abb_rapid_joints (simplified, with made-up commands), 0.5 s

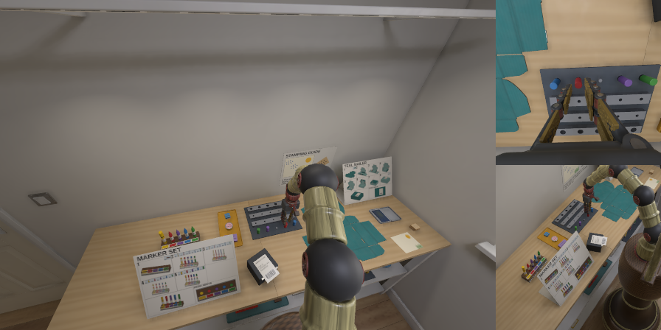R joints 28 38 31 73 1 37 -22, 609 -307 80, 1 0 -100, 12 99 0, 28. Torso joints 361. Base. Camera 62 156 1018, 75 -28 -60, -35 -94 0
MoveAbsJ [28.2,37.8,30.8,73.5,0.7,37.3,-21.9], v10, fine, tool0;
g_MoveTo 28.4;
Set_torso [361.4];
Set_base [0.0,0.0,0.0];

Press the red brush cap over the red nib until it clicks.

MoveAbsJ [28.2,40.8,31.4,71.9,0.8,35.6,-22.0], v80, fine, tool0;
g_MoveTo 0.4;
